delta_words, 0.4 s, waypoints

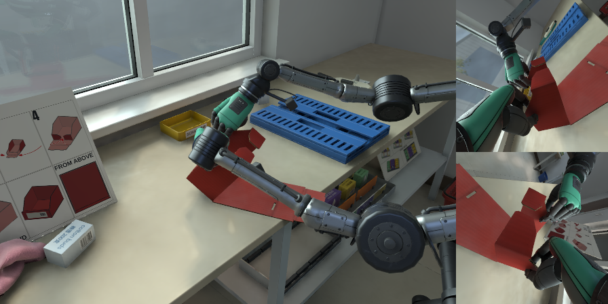R -11 509 911, -34 89 31, -56 8 -83, 0, tips 15 36 123, 17 48 123, 6 45 63, -10 43 56, -22 42 51. L -44 498 776, -28 87 39, -30 31 -90, 0, tips 16 -41 122, 17 -53 123, 7 -45 63, -10 -43 56, -22 -41 51. Base. Camera 1410, 0 51 86, 100 0 0

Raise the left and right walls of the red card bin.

R right 30 down 3 near 12 tipaway 3 tipleft 9t504526489i505478487m500499501r500500500l501500500 L right 30 down 6 near 11 tipaway 3 tipleft 9t504477489i504522489m500500500r500500500l500500500
